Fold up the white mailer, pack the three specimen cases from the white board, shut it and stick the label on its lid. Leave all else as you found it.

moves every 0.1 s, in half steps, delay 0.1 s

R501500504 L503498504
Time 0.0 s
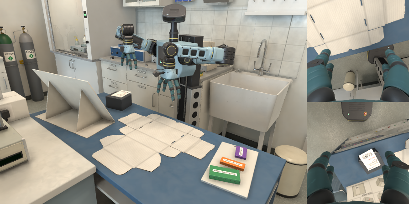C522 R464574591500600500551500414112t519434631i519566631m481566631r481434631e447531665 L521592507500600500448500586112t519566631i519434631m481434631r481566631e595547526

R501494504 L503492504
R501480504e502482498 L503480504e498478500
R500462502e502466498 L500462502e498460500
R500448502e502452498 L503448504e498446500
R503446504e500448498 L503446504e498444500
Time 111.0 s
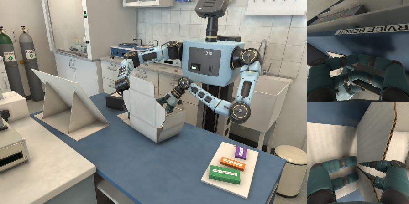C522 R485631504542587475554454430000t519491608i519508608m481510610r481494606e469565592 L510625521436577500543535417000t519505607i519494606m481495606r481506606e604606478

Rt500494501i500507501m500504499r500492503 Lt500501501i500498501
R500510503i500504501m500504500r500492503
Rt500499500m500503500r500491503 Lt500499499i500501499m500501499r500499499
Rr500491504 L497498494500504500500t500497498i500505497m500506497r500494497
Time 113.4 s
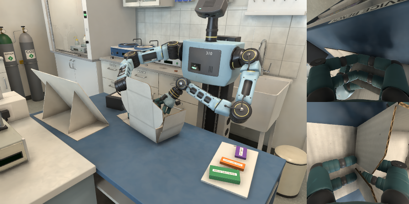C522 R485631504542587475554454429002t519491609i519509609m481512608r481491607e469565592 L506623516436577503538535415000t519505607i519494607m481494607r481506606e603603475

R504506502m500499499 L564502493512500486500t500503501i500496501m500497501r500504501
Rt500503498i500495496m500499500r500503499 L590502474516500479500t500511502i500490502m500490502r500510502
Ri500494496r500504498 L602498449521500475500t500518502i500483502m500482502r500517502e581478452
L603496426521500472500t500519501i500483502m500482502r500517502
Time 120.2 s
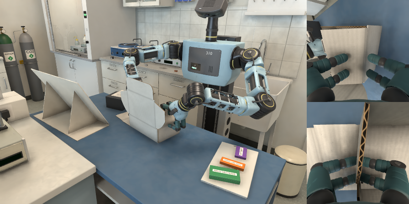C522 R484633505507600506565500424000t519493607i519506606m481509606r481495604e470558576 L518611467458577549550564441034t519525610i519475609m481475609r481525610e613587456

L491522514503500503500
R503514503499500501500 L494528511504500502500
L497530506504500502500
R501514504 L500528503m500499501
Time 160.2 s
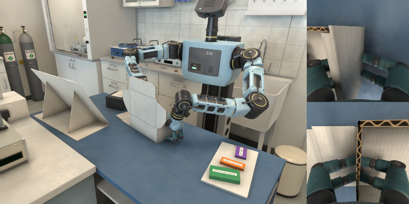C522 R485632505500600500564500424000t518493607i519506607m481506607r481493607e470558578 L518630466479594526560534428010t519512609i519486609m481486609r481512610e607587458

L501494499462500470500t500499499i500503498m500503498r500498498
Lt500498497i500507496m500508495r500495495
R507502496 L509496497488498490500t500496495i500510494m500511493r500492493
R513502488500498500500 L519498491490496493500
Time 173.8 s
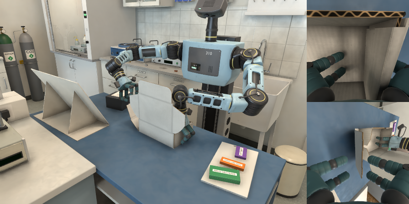C522 R475604513550572452552431451034t519475610i519525609m481525610r481475609e470557611 L530631459502600497572497431051t519533616i519466617m481466617r481533616e605583455

R488608514505500506500
R500582503 Lm500497500
R504546499
hold
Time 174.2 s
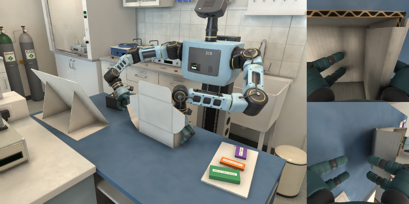C522 R471619516549573453553432450034t519475610i519525609m481525610r481475609e471562612 L530631459502600497572497430050t519533616i519467617m481466617r481533616e605583455

hold
Lm500498499
R501500499 Li500493501
R503498497
R512488486 Lm500499500
R522474474501500501500 Lm500499500
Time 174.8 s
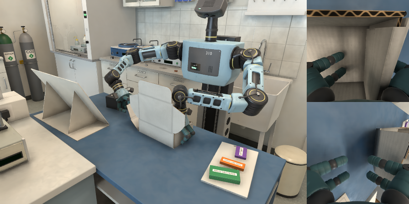C522 R472620516549574453554433449034t519475610i519525609m481525610r481475609e471562611 L530631459502600498572497431050t519533616i519467616m481467616r481533616e605583455

R537462460
R549456449503500503500e490486466
R560458441
R567462437 Lt500501500
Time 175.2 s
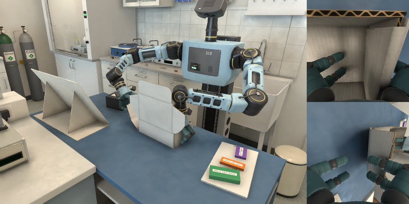C522 R476615511548575454554433449034t519475610i519525609m481525610r481475609e470561609 L530631459503600498572496431050t519533616i519467616m481467616r481533616e605582455

R569468436503500503500 Li500494501
R570474435
R569480436503500503500
R567488437
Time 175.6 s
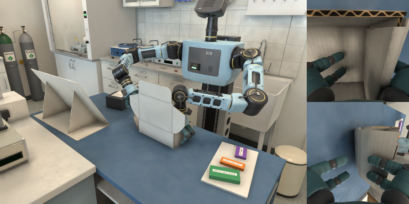C522 R486610501547576455555435448034t519475610i519525609m481525610r481475609e469560601 L530631459503600498572496431050t519533616i519467616m481467616r481533616e605582455

R560500447e499502446
R551512455e500502453
R538524465499500499500 Lt500501500
R528530474497500497500 Lr500501500
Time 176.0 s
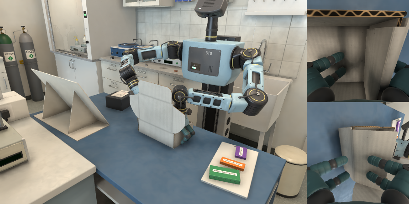C522 R496609492547577456556436447034t519475610i519525609m481525610r481475609e468561593 L530631459503600498572496431050t519533616i519467616m481467616r481533616e605582455

R516532485496500496500
R507534493496500496500
R503532497499500499500
R501528499501500501500
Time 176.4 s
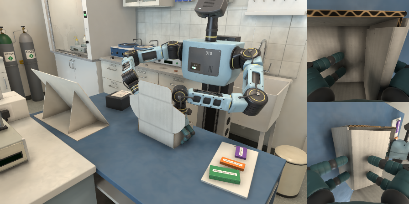C522 R499614489548575454554434449034t519475610i519525609m481525609r481475609e469563590 L530631459503600498572497431051t519533616i519467616m481467616r481533616e605582455

hold
hold
hold
hold
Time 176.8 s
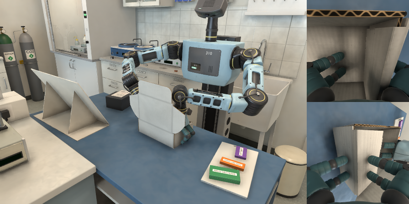C522 R499617489548575455555434449034t519475610i519525609m481526610r481475609e469564589 L530631459503600498572497431051t519533616i519467616m481467616r481533616e605582455

hold
hold
hold
R503510500510500510500m500499499
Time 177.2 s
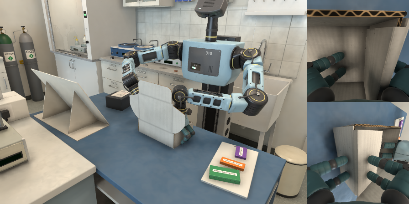C522 R499617489548575455555434448034t519475610i519525609m481526610r481475609e469564589 L530631459503600498572497431051t519533616i519467616m481467616r481533616e605582455

R504518499519500521500
R504526499526500528500 Li500495501
R504530499527500529500
R501536499524502526500
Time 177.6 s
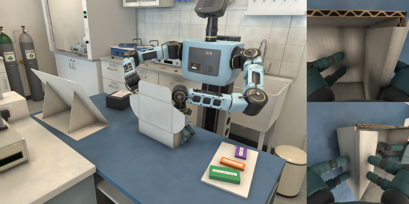C522 R499619489542582461559442444034t519475610i519525609m481525609r481475609e469562586 L530631459503600498572496431051t519533616i519467616m481467616r481533616e605582455

R501538499520502522500
R501538499516500518500i500500501m500500501
R501532499512500513500t500505499
R500526500508500509500t500503499i500496499m500496499r500504499
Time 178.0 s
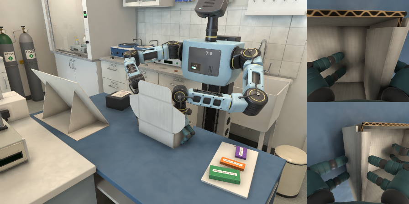C522 R499625489531590471566457438034t519475610i519525609m481525609r481475609e470561579 L530631459503600498572496431051t519533616i519467616m481467616r481533616e605582455

R497516503t500506497i500489495m500489495r500510495
R496510504t500507496i500484491m500484491r500515492
R496504504t500507496
R494500505499500499500i500490494m500490494r500509495e497492506 Lr500500501
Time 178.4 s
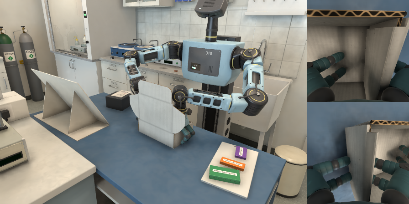C522 R499629490527593474567462436021t519481607i519518607m481518607r481482606e470562577 L530631459503600498572497431051t519533616i519467616m481467616r481533616e605582455

R494496505497500497500i500493495e497494511
R493494507495500494500
R493492507490500493500t500502498r500506497 Lr500500499
R493492507488500490500i500492494
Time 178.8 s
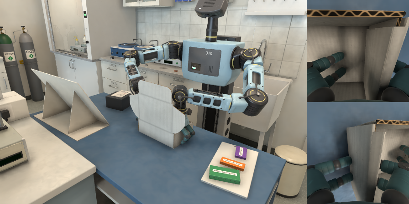C522 R499629490529592473567461437018t519483607i519517608m481517607r481484606e470561578 L530631459502600498572497431051t519533616i519466617m481467616r481533617e605582456

R493492507486500488500m500491493 Lr500500499
R494494505488500487500
R497496503489500488500 Lt500500501
Lt500499500m500499501
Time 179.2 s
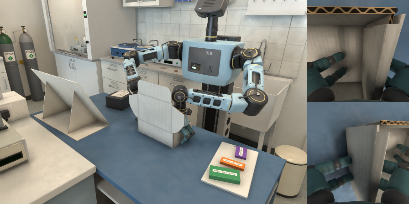C522 R498628491534589468564454439018t519483607i519517608m481517608r481484606e470562582 L530631459503600498572497431050t519533616i519468616m481468616r481533616e605582455

R500498500493500495500 Lt500499500
Rr500505498 Lt500500499i500494502
Lm500498501
hold
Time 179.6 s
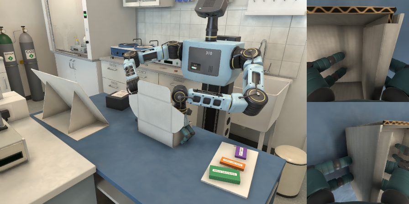C522 R498628491535587466563451440018t519483607i519517608m481518608r481484605e470563583 L530631459502600497572496431049t519533616i519468616m481468616r481533616e605582456

Rm500491492
Rt500503497i500490492m500488490r500507497
R499500501t500505496i500488490m500487488r500509496
R499502501497498497500m500487488 Li500493502m500498501
R499504501 Lm500497502
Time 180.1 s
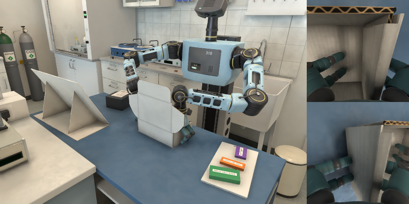C522 R498629491535587466563451440016t519484607i519516608m481516608r481485605e470563584 L530631459502600497572496431049t519533616i519467616m481468616r481533616e605582456

R499504501 Li500493503
R497504503t500503497i500490491m500489490r500506498
Rt500502497i500491492m500490490r500505499
R496502504i500492493m500491491r500504500
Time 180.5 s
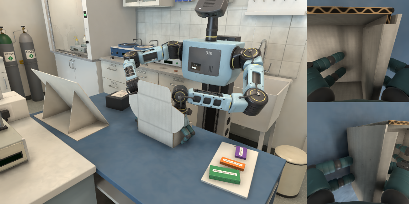C522 R497629491536587466563451440014t519485606i519515607m481515607r481486604e470564584 L530631459502600497572497431050t519533616i519467616m481467616r481533616e605582455

R496500504
Rr500503501
Ri500493493
R496500504
hold
Li500495502
Rr500502502
hold
R494504505
R494508505 Lm500499501
R494510505r500503500
